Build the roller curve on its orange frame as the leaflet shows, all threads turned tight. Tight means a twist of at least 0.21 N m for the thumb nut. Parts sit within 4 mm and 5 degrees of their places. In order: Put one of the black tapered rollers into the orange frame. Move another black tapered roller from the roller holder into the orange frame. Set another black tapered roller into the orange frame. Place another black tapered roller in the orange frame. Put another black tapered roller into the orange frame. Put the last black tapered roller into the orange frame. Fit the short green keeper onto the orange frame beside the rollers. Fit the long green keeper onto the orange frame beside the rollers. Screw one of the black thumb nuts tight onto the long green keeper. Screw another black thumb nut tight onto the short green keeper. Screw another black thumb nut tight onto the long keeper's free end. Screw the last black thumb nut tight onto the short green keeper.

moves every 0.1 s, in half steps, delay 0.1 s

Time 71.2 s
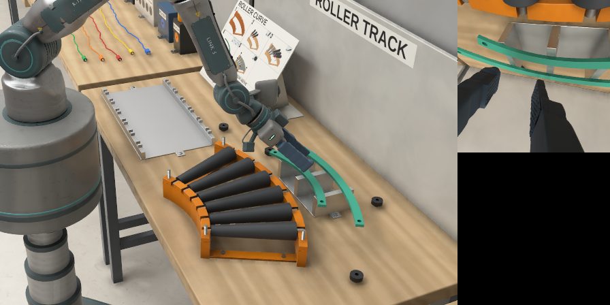C532 R557715593573568505486507599048e461591600

R500500493440456528500
R500500493435450532500
R501498490434448534500
R500498486435450536500
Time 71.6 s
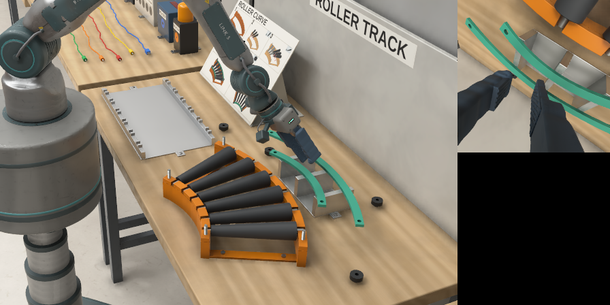C532 R558716592558582494451540578032e460590604

R499498487435450539500
R500498488436452540500
R501494487437452542500
R500494486436454545500
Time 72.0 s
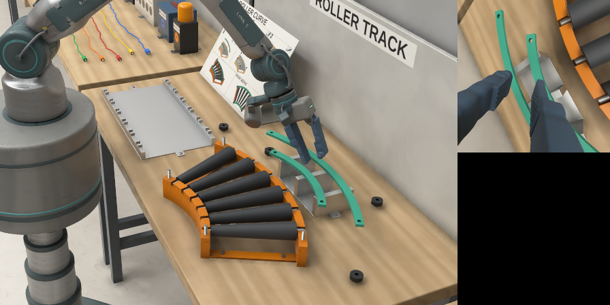C532 R558716589539587472418547532032e464593610

R502494485436456545500
R502496485437462547500
R500498486441468544500
R501512490454476536500
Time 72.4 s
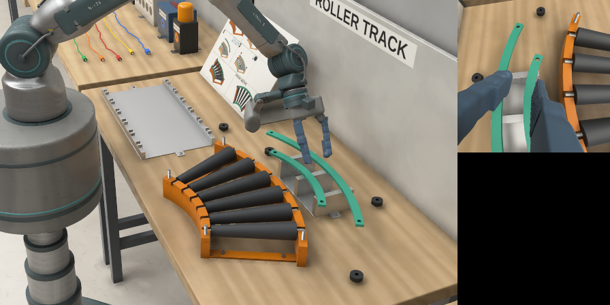C532 R559715586524579444403520487032e470601618

R499528494468484525500
R498538497482492513500
R497538499492498505500
R497524499
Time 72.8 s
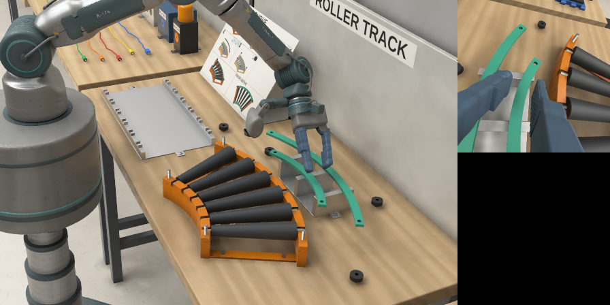C532 R560721585518570431403500475032e476613623

hold
hold
R496496500
hold
